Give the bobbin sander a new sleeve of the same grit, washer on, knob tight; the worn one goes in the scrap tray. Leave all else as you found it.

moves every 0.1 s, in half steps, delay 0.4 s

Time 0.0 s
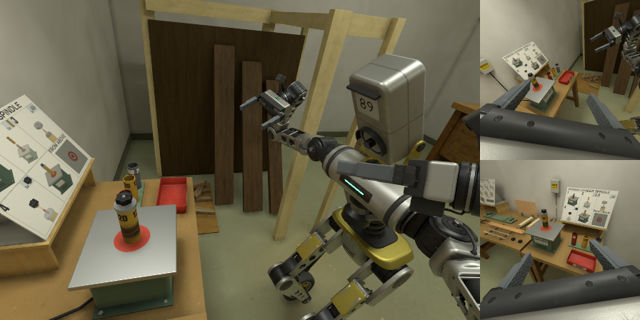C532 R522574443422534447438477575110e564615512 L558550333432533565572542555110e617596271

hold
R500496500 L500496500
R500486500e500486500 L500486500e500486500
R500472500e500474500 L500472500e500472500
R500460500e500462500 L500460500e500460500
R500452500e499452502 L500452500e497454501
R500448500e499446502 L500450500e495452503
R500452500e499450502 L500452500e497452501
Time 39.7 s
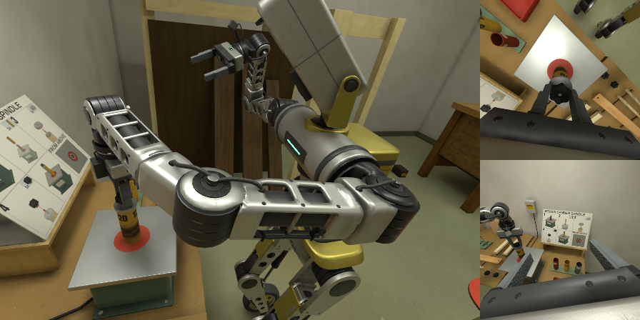C532 R476538444414535461452477585110e529579504 L445599357500600500572500431036e499555309

L500496500500392500500
L500496500500392500500
L500496500500392500500
L500496500500392500500
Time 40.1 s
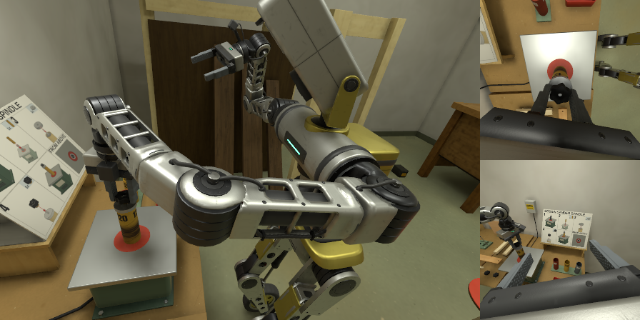C532 R476538444414534461452477585110e529579504 L445599357500600500600500505036e499554310

L500496500500392500500
L500494500500392500500
L500494500500390500500
L500494500500390502500
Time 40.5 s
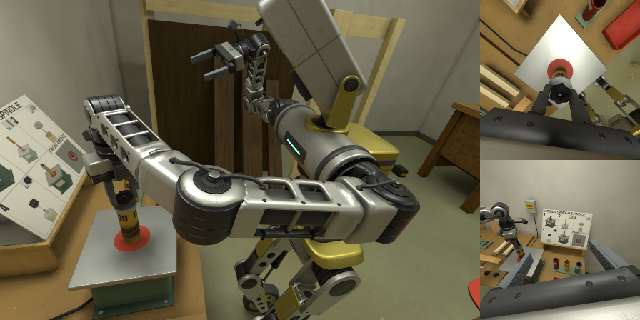C532 R476538444414535461452477585110e529579504 L445599357500600500566500575036e499554310

L500494500500392502500
L500494500500392500500
L500494500500392500500
L500492500500398502500
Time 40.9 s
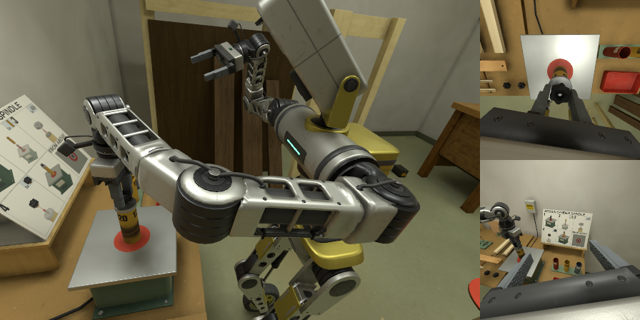C532 R476538443414535461452477585110e529579504 L445599357500600500491500600036e499553310

L500498500500436500500
hold
hold
L500502500500500500500
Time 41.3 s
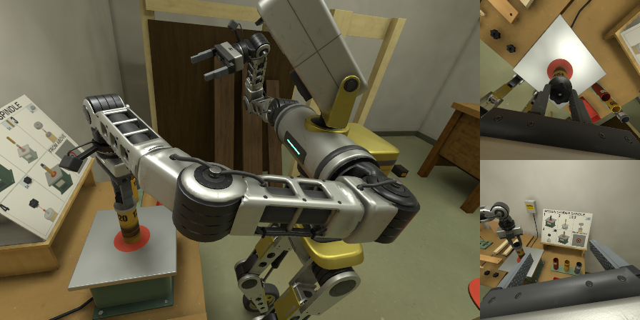C532 R476538444414535461452477585110e529579504 L445599357500600500421500562036e499552310

hold
hold
Re491504497
Re481506493
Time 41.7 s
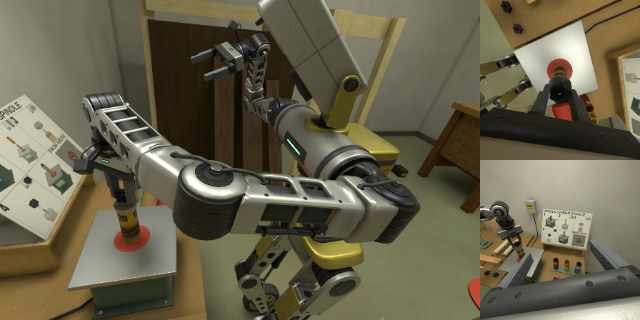C532 R476538444414534461452477585110e529579504 L445598357500600500407500537036e499552310

Re474508490
Re474508490
Re472506488
Re472508488
Re470508486
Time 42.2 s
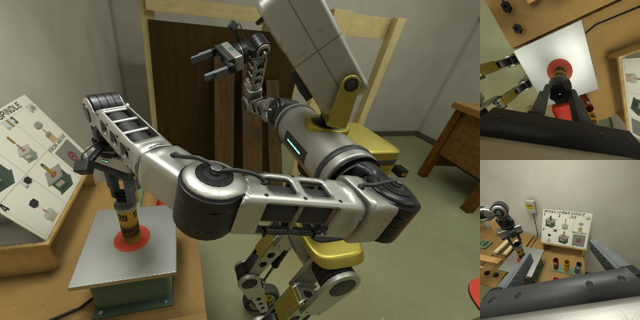C532 R476538444414534461453477585110e527580503 L445598357500600500407500537036e499552310

Re467508485
Re463508481
Re460506478
R496500499500500498460e462502477 L500496500
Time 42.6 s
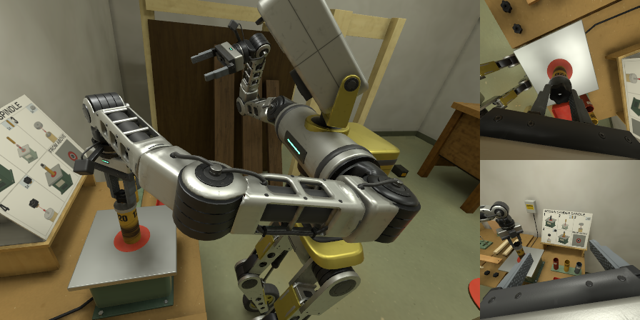C532 R476538443414534461452477585110e521581501 L445598357500600500407500537036e499552310

R486502488501500496500e476490487 L502482500
R474504476503500493500e497478505 L502468498
R465504467505500491500e515460518 L503462493501500504500
R458502462504500489500e526442526 L503462491499500506500
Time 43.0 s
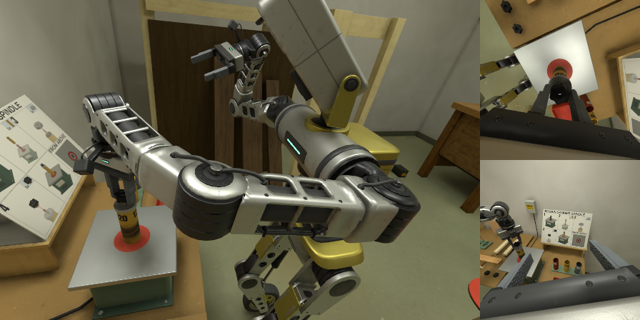C532 R476538443414534461452477585110e513583497 L445598357500600500407500537036e499552310

R457504458504500487500e526434526 L506464487499500506500
R462508461502500488500e501448508 L512478474499500506500
R464508463502498490500e459478480 L518490459499500506500
R466508461502498490500e438492465 L519498453499500506500
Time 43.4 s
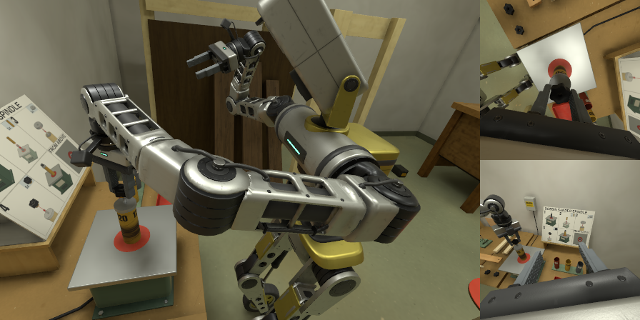C532 R471539439416540462451478584070e512578497 L446593356499600500407499537036e500549309

R465510459502500490500e442488462 L521500452499500508500
R461518443504500487500 L531502435498500510500
R454528422507500483500 L540504415498500514500
R452536408507500481500e426482428 L544506402498500514500
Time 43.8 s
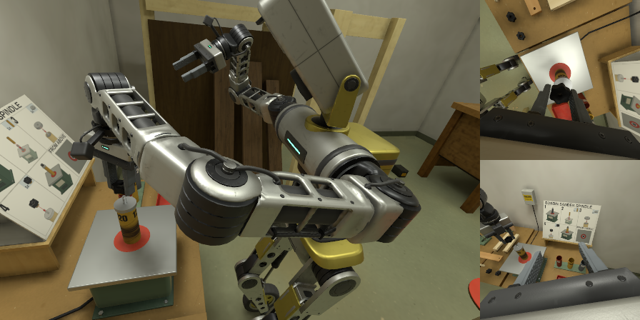C532 R462540431421548463449480584070e511568498 L448588351493600499407494537036e503546302

R456542408507500481500e441482434 L545508400498500514500
R464546412507500481500e451484433 L545506408498500514500e545508449
R472552411507498479500e455490430 L540504415498500512500e576514430
R478556410507498479500e461492429 L530504433500500510500
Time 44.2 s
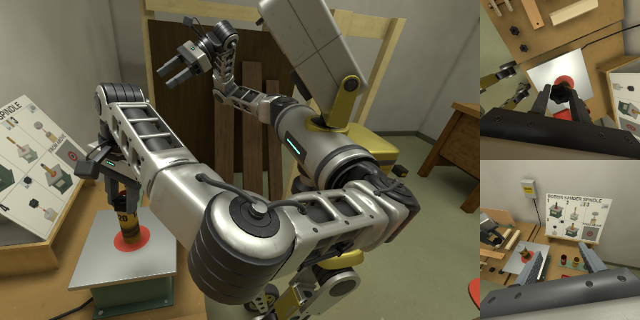C532 R453544418426558465447483583070e495566486 L454588337484599498408486538036e511547285

R482558410507500479500e465496426 L521502454499500506500
R488560411507500477500e468500422 L511502478498500502500
R495564412508500474500e475490429 Le509498495
R501566413508498474500e481488430
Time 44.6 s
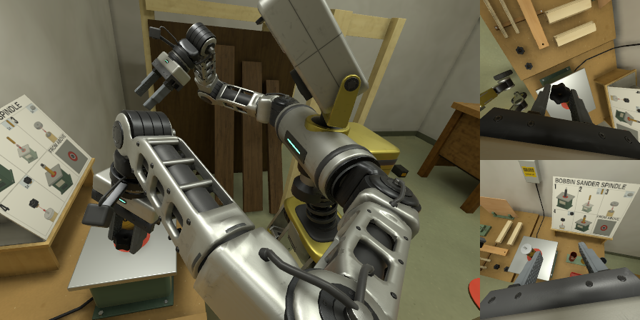C532 R445554398437571468444486582070e483562471 L464589317474596496410477538036e526550267

R505566414508498472500
R512566419509500468500
R515568427511500468500
R512576448509498478500
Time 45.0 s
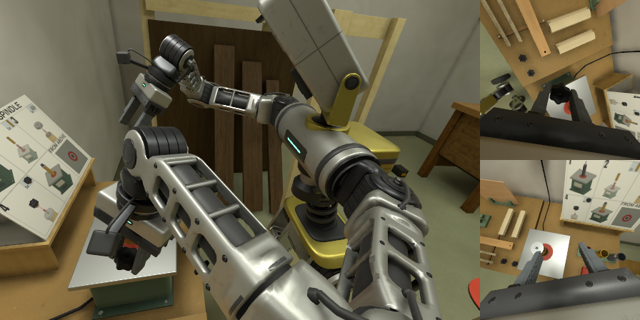C532 R442568379450583473442491581070e476560454 L466590310471596496411474538036e533551262

R507584469502498490500
R502576486499500496500
R501560496
R500546498
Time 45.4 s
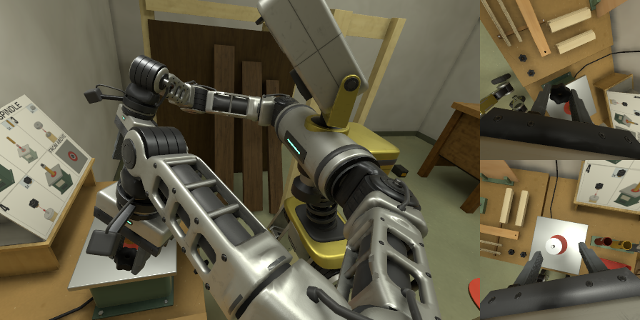C532 R444582361471594480441498580070e473561436 L466590310471596496411475538036e533551263

R500536500
R500520500
hold
R500500500
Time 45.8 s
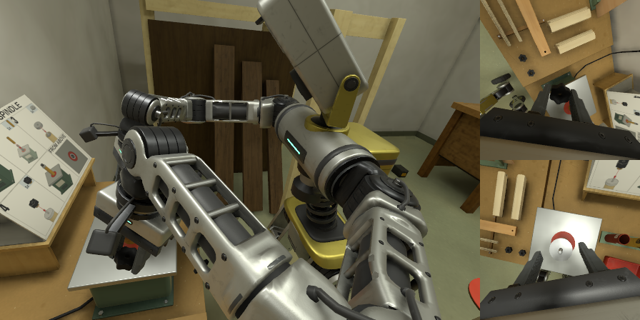C532 R445598357476595482440500580070e474569434 L466590310471596496411475538036e533551263

hold
hold
hold
hold
hold
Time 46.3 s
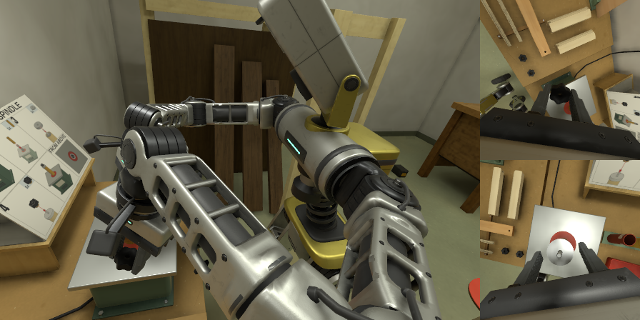C532 R445603357475595481440500580070e474572434 L466590310471596496411475538036e533551263

R500500500500500500466
hold
hold
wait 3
R500484500
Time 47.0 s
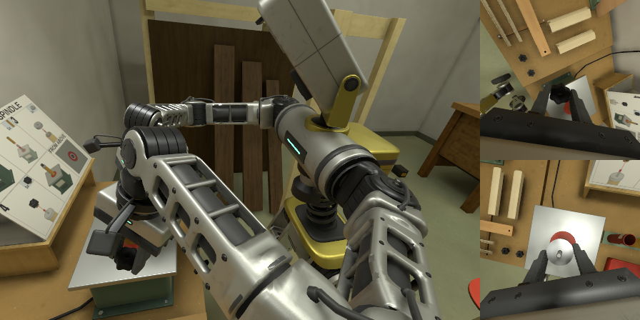C532 R445603357475595481440500580049e474572435 L466590310471596496411475538036e533551263

R500468500
R500454500
R505452505
R516454528
R532466552
R545486572e506488578
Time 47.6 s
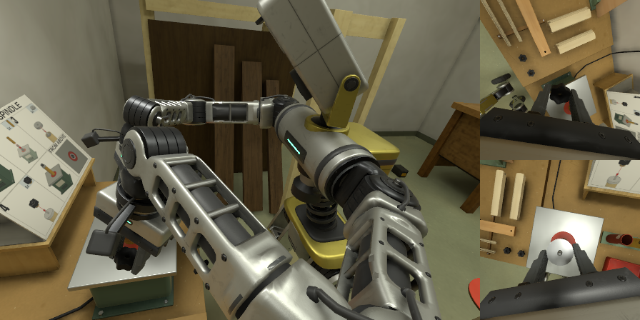C532 R445599357475595481440500580049e474570434 L466590310471596496411475538036e533551263

R551514581e513500589
R540552567 Le500506498
R527584542e517544558
R513606520e515552534 L500504498500500500500
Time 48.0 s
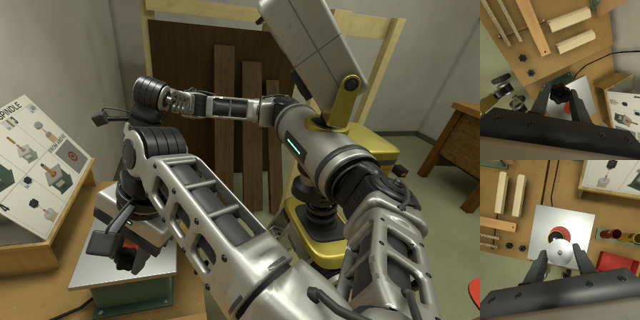C532 R450590364475595481440500580049e474566439 L466590310471596496411475538036e533551263

R505604505e513548522
R502604502e514552512
R500596500e514546510
R500576500
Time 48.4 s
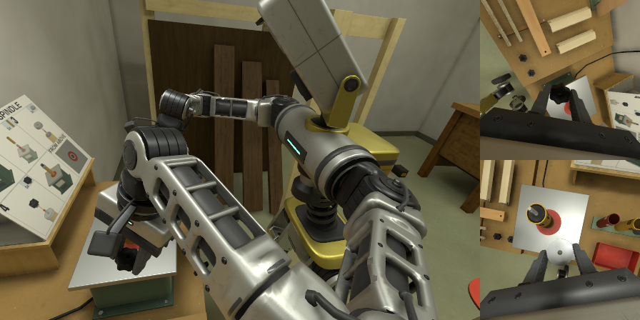C532 R458603377475595481440500580049e477571455 L466590310471596496411475538036e532552263

R500554500
R500536500
R500526500
hold
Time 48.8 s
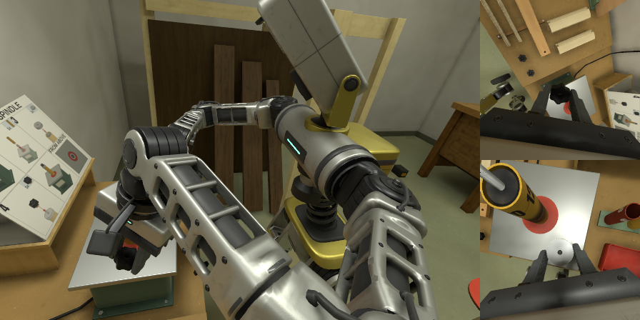C532 R458625377476595482440500580049e480581458 L466590310471595496411474538036e533551262

R500504502
hold
hold
R500502500500500500521
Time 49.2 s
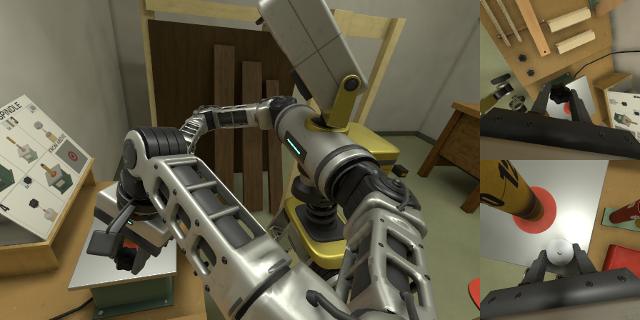C532 R458632377475595481440500580049e481585458 L466590310471595496411474538036e533552262

hold
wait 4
R500494500
R500480500
R499460494
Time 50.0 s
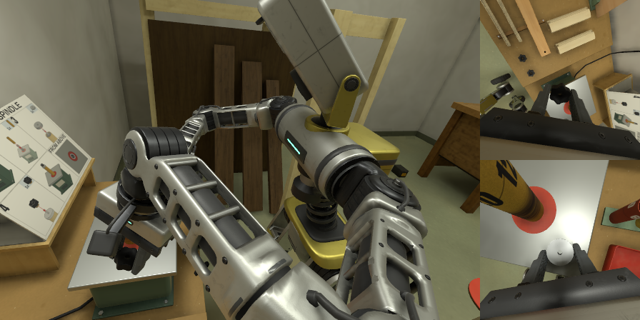C532 R458632377475595481440500580063e481586459 L467590310471595496411474538036e533552262

R496440486
R493430469498500502500
R490430449
R483442442
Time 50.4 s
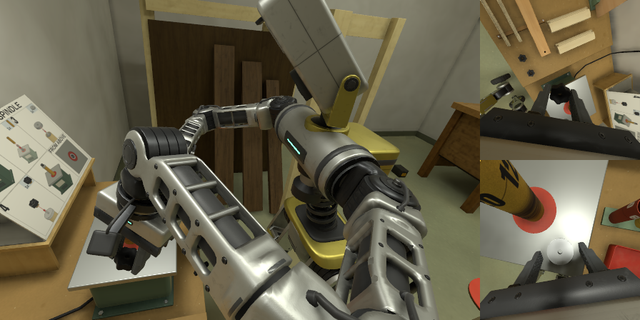C532 R458630377475595481440500580070e481585459 L466590310471595496411474538036e533552262

R473462445
R465480453
R457494458
R458500466498498502500
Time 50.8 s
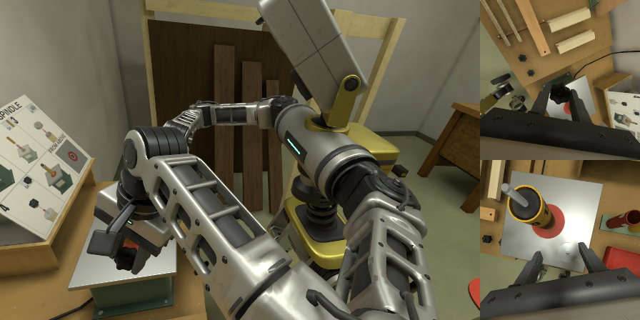C532 R457617370474595480440500580070e477579452 L466590310471595496411474538036e533552262

R466504477
R480502487
R491500493
hold
